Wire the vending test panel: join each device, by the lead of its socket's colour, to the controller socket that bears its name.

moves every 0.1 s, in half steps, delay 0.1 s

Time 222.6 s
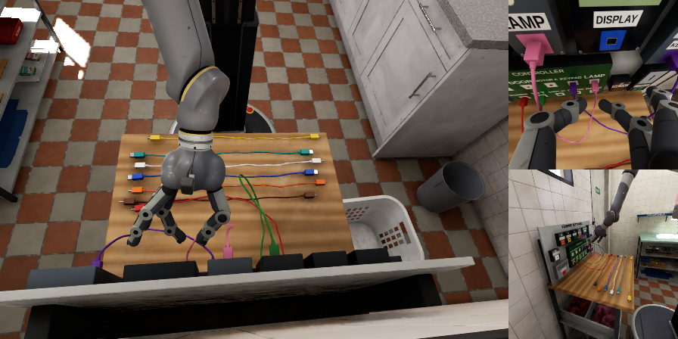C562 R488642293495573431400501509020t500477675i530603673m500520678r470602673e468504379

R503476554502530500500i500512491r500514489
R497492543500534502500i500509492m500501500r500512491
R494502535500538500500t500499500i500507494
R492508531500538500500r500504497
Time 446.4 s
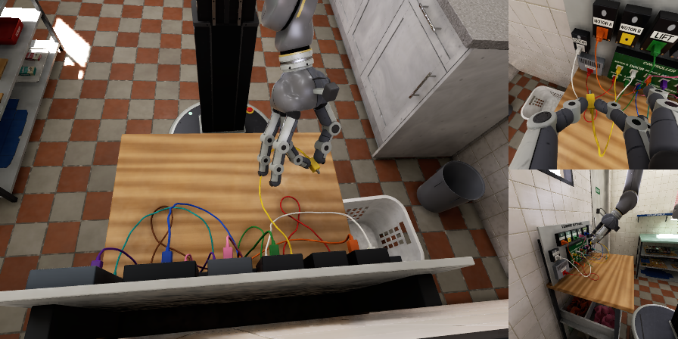C562 R545625327528573438408502461010t500479676i530595677m500512677r470595676e505480392

R494480422500536500500
R493488416500534500500
R495498416500532502500
R500506419498526500500
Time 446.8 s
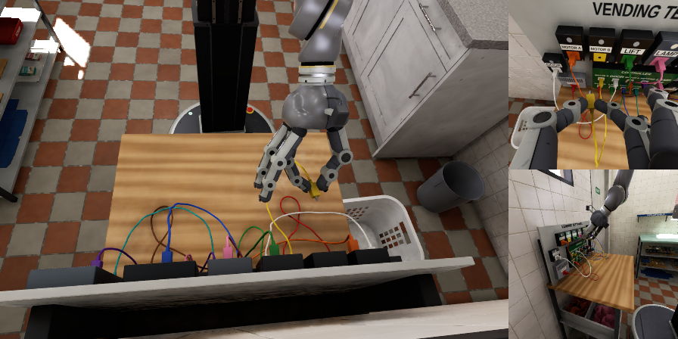C562 R543620308508573433400503492009t500479676i530595677m500512677r470595676e516481393

R503514429498518500500
R500518441500510500500
R499514460500506500500
R499510478
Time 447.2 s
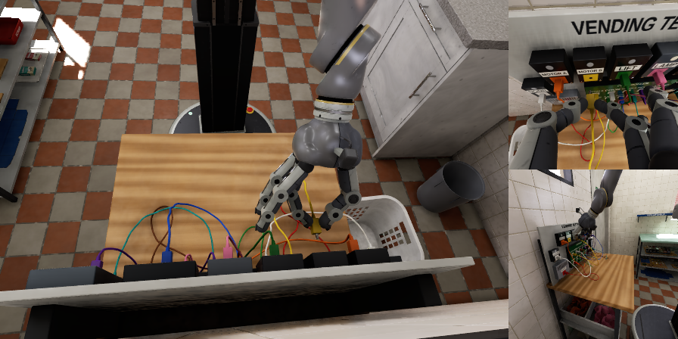C562 R543623292498574432400503506009t500479676i530595677m500511677r470595676e527488388

R501504492t500516493m500477489
R500502498t500511496i500499500m500486494r500499500
Rt500509497m500488495
R500500500
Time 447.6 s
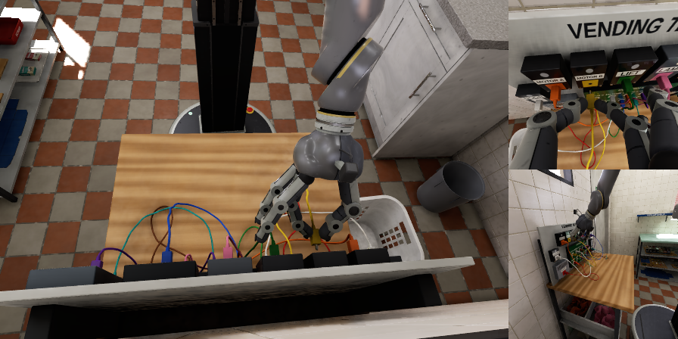C562 R543624289497573432400503508010t500478676i530595677m500512677r470594677e528490387

hold
Rr500501500
R497500496500498500500
R496500488498494500500
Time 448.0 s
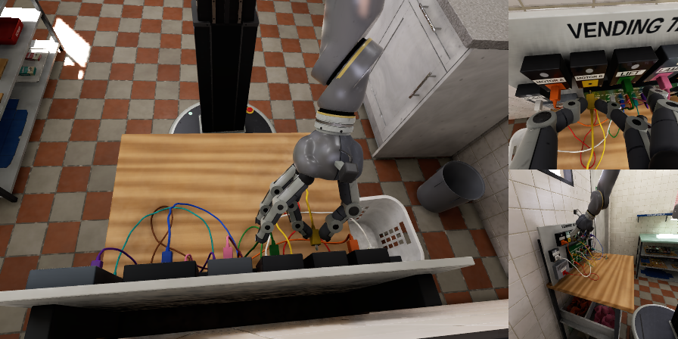C562 R543624289497573432400503508011t500478676i530594677m500512677r470593677e528490387

R496500484498492500500
R496500486
R500498488
R502498488
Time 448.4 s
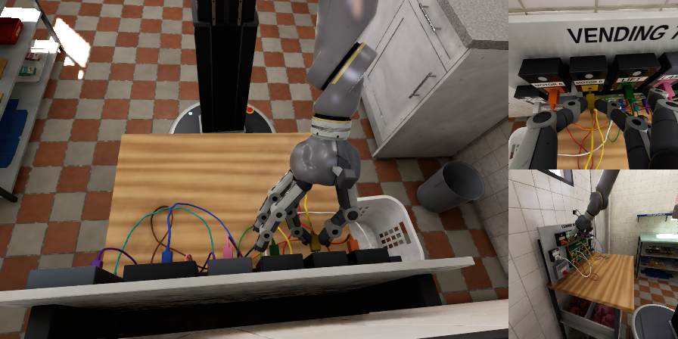C562 R542624287500573431400503504011t500478676i530594677m500512677r470595677e525491385

R501500490
R499500492
R499500492t500511496m500485494
Rt500513495m500482492
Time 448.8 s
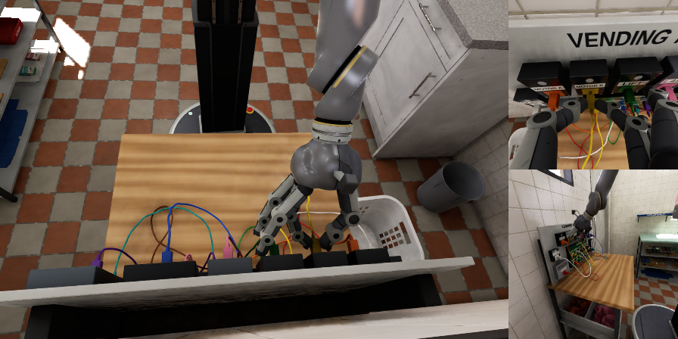C562 R543624285500573431400503503011t500478676i530594677m500512677r470595677e526491384

Rt500515494m500479490
Rt500517494m500477489
Rt500519492m500473486
R499502494
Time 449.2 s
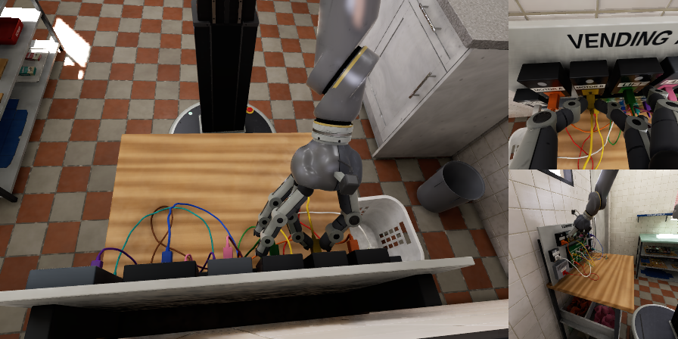C562 R543624285500573432400503503010t500478676i530594677m500512677r470595677e526491384

R499502490
R500502486
R500502482
R497504480
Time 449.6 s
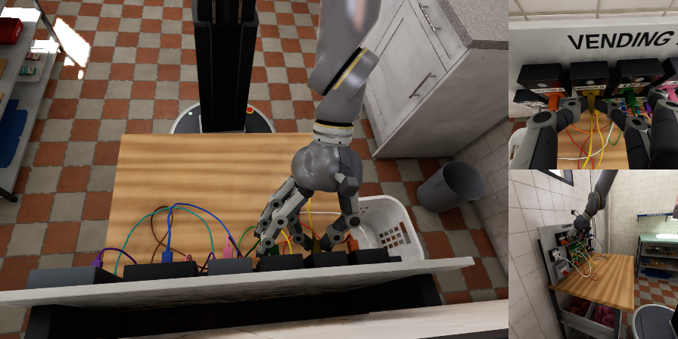C562 R543624284500573432400503503009t500479676i530594677m500512676r470595677e526492384

R498504482t500519492m500474487
hold
R498504484500500500500
hold
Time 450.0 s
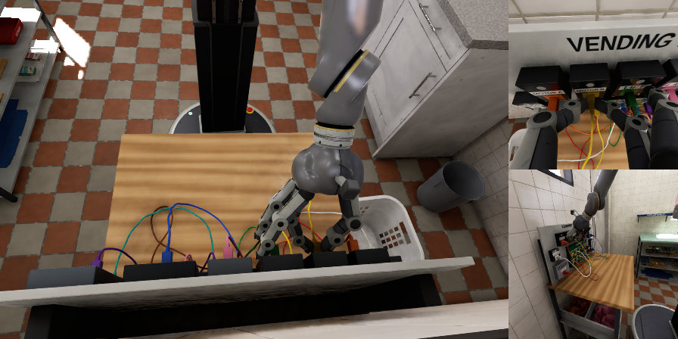C562 R543624283500573432400503504009t500479675i530595676m500512676r470595677e526493384

hold
hold
R499502490i500501500m500475488r500501499
R501500494t500513495i500506497m500484493r500509495
R499500496t500503499i500514493m500499499r500522487
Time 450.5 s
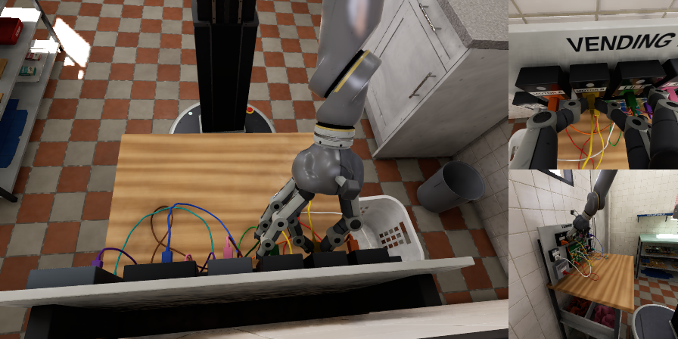C562 R543624283499573432400503504009t500479675i530595676m500512677r470595676e527492384

R500498498t500498500i500525484m500508501r500522487
R499496504t500496500i500522485m500511501r500516489
R498490512t500496500m500511501r500513490
R496480529t500496500i500508493m500506501
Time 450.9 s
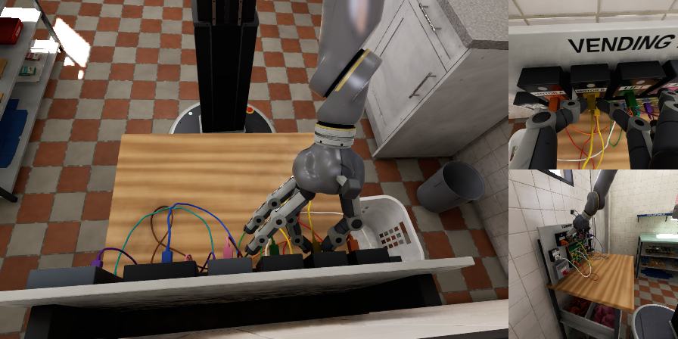C562 R543624283500573432400503504015t500478676i530613667m500516677r470615665e526492384

R494472543498498500500t500495500i500505496m500504500
R486472560496496503500t500488500m500511500r500501499e482460535
R477478574497496504500t500488500m500511500
R468486581492496503500t500491500
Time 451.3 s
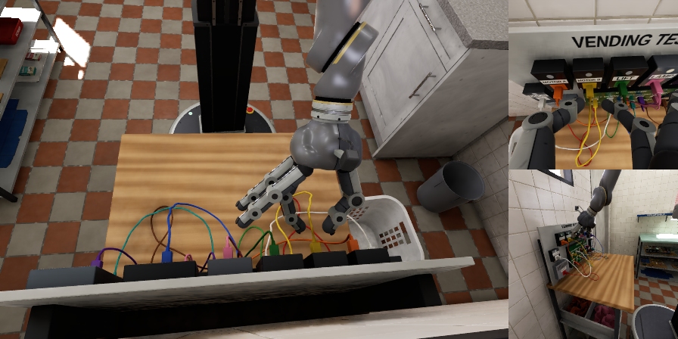C562 R541618293500572430400502502031t500471676i530625657m500526678r470625657e523485390

R458496582490494501500
R446508578486494502500
R439516571484496500500m500501500
R435526561482494500500
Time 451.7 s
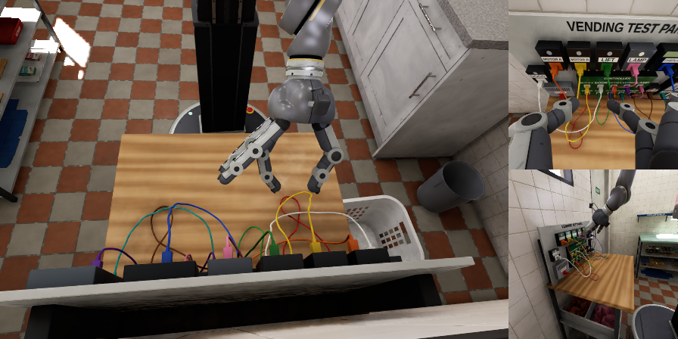C562 R532617311501566425400500498049t500463676i530625657m500535678r470625657e515479395

R434532549482494498500
R440532536484496498500
R453528524486496500500
R470520516490498499500
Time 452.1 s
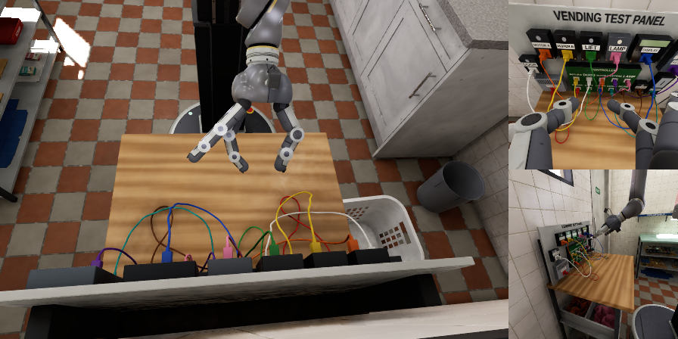C562 R518622322505556417400500494049t500463676i530625657m500535678r470625657e505486386

R483512508494500499500
R492506503
R496502501
hold
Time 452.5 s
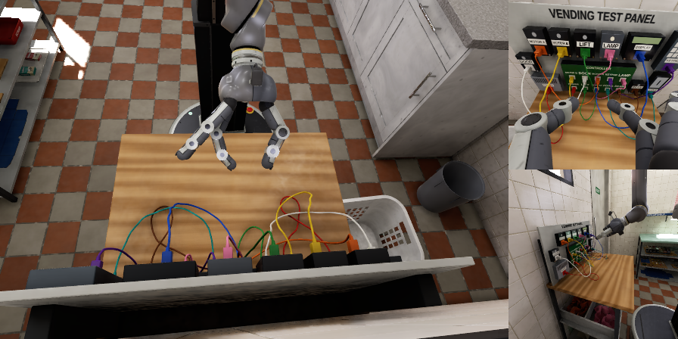C562 R514625324506551414400500493049t500463676i530625657m500535678r470625657e501491381

hold
hold
hold
hold
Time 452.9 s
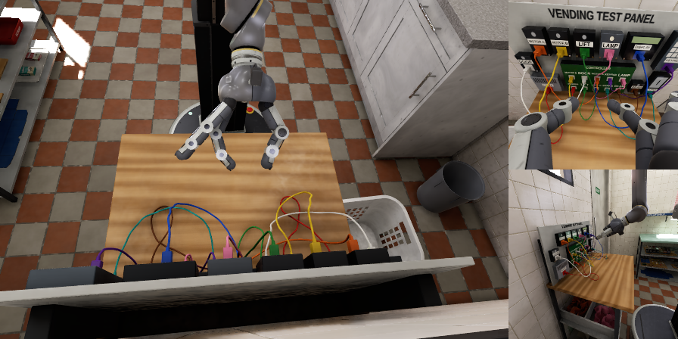C562 R514625324506551414400500493049t500463676i530625657m500535678r470625657e501491381

hold
hold
hold
hold
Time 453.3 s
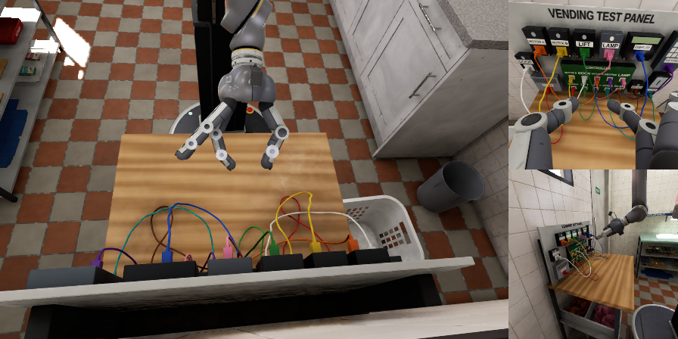C562 R514625324506551414400500493049t500463676i530625657m500535678r470625657e501491381

done
